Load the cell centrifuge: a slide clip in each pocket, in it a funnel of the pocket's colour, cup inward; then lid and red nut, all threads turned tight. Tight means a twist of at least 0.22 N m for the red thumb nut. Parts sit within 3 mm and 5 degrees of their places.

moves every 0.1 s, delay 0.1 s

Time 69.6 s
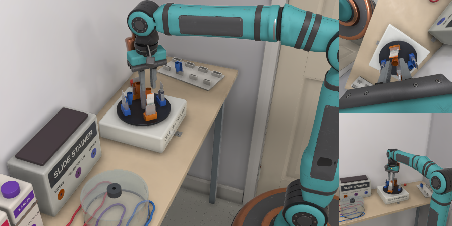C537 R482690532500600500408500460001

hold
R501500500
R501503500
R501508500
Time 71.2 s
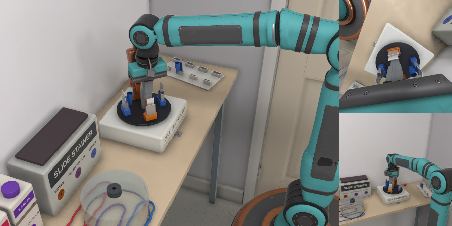C537 R482700532498600501408499460000

hold
R503516499
R503511499
R503506499
R503500499
R503494499
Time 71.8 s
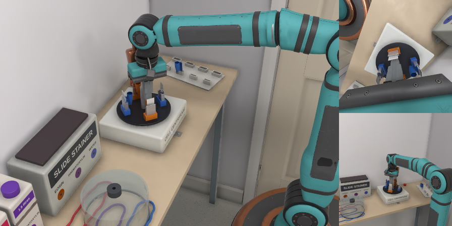C537 R482699532499600501408499460000

R503489499
R503482500
R502471501500501500500
R502460504500502500500
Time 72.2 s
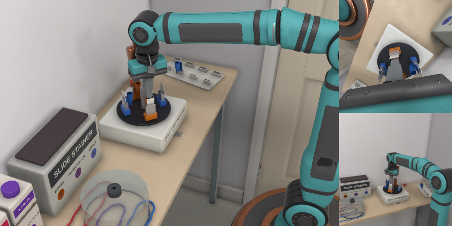C537 R483696532500600500408500460000

R504455512500504500500
R508458522500507500500
R511473537501512500500
R515489549501515500538
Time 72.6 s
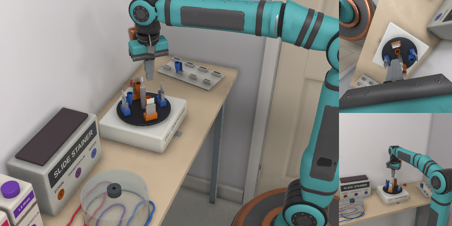C537 R484681537500600500406500466000

R516505556501518500500
R517514558502518500500
R517519558502519500500
R517520559502518500500
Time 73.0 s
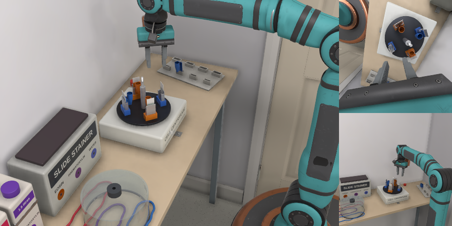C537 R490684559500600502401500489038

R518520559502518500500
R518520559502518500500
R518521558502519500500
R518520558502519500500
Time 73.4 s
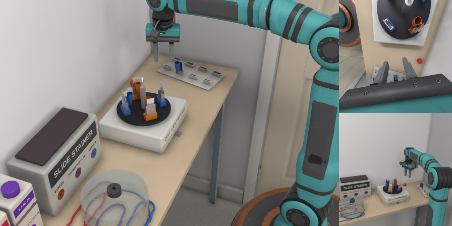C537 R495691580500600503401500512038

R518520559503519499500
R517520559503518499500
R517520558502518499500
R517521558502518499500
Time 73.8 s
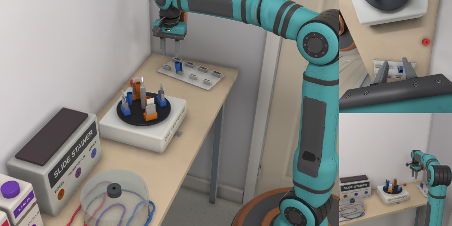C537 R500698598501600504405500531038

R517522557502518499500
R517524553502517499500
R513529542502514499500
R510533529501510500500
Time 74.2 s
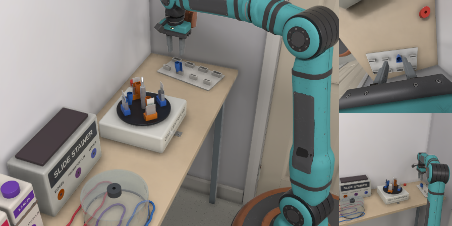C537 R506706618503600505414500551038

R505530515501505500500
R503522506
R501512501
hold
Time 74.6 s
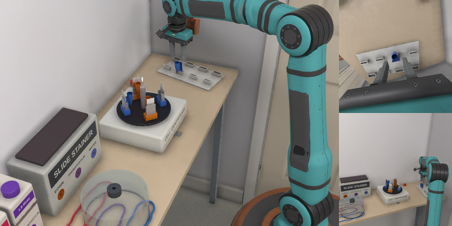C537 R508717624504600506417500556038

hold
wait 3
R500498498
hold
hold
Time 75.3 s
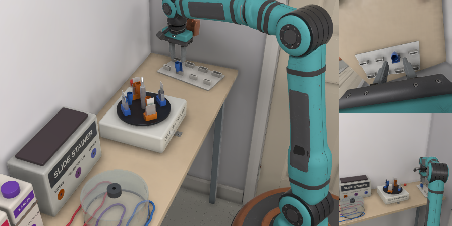C537 R507717624504600506417500556038

hold
R501502499500501500500
R501506499
R501512499
R501516500
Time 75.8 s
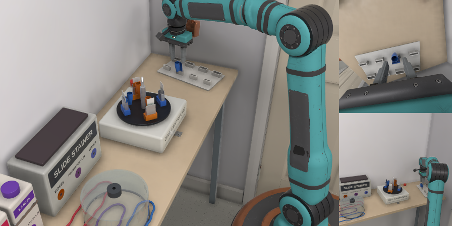C537 R507718624504600506418500557038

R502516500
R502512500
hold
hold
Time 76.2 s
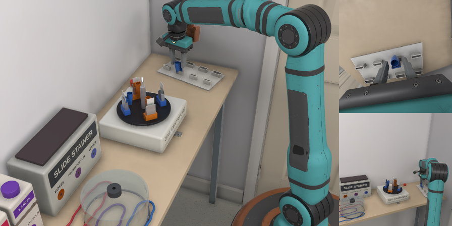C537 R508724624504600506418500557038

hold
R500499499500500500462
hold
hold
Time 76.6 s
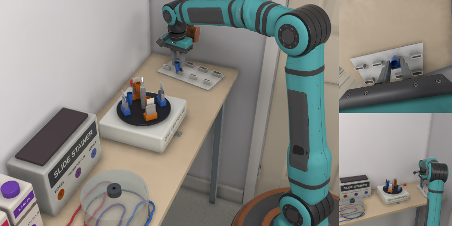C537 R508724624504600506418500557024

hold
R501496499
R500490498
R500479497
R500465496
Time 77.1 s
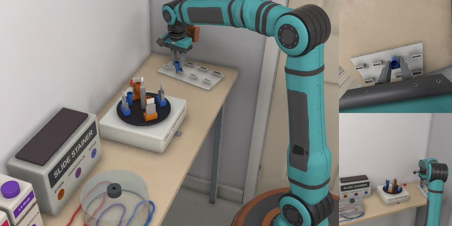C537 R508723624504600506418500557023

R498453490500502500500
R496448480500504500500
R492452467500507501500
R489462454499510501500
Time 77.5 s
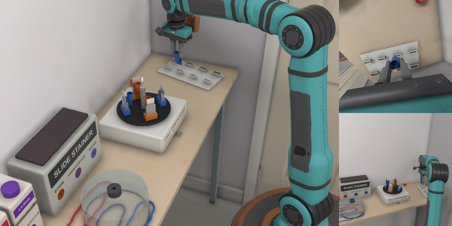C537 R507710621504600506419500559023

R487470444498512501500
R486476440498512501500
R485478439498512502500
R485479439498513502500
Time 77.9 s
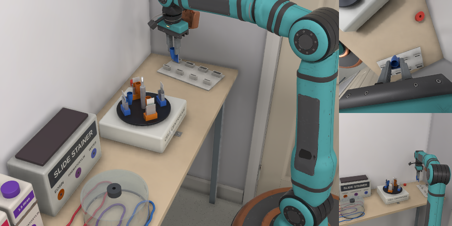C537 R502697601504600504429500570023

R485479439498513502500
R485479438498513501500
R485479438499513501500
R485478438499513502500
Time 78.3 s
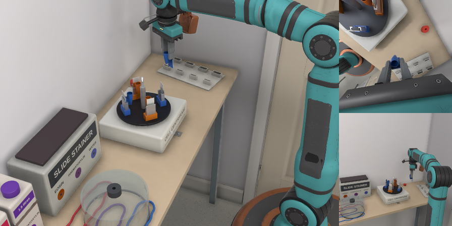C537 R497691583502600502439500579023

R485479440498513502500
R486479441498512502500
R487484448498511501500
R489491457499509501500
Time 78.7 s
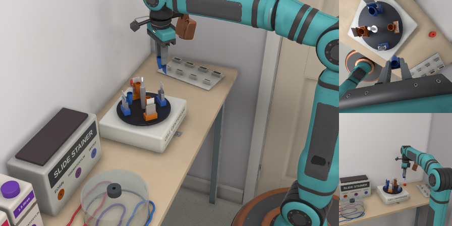C537 R492683559501600501454500589023

R493500470499506501500
R496508483
R499510493
hold
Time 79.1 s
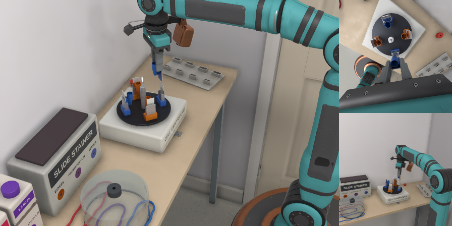C537 R489682549500600500460500592023

hold
hold
hold
R501505499
R501511499
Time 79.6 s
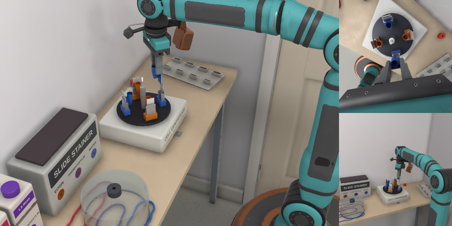C537 R489684549500600500460500592023

R502519500
R503522501500500501500
R503522501
R503519500
